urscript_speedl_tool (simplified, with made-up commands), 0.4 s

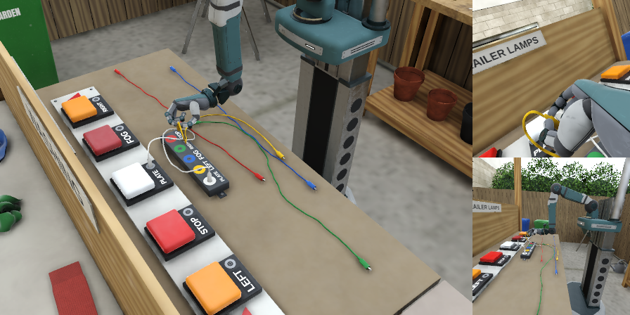R -179 854 1085, -25 35 -91, -97 -11 22, 1, tips 18 34 106, 19 55 109, 7 45 63. Base. Camera 1005, 0 67 74, 100 0 0

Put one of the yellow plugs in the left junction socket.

speedl(in_tool([-0.081, -0.053, 0.128, 0.11, 0.53, 0.28]), a=5)
rq_move(255)
set_thumb([0.000, 0.000, 0.000])
set_index([0.000, 0.000, 0.000])
set_middle([0.000, 0.000, 0.000])
set_base([0.000, 0.000, 0.000])
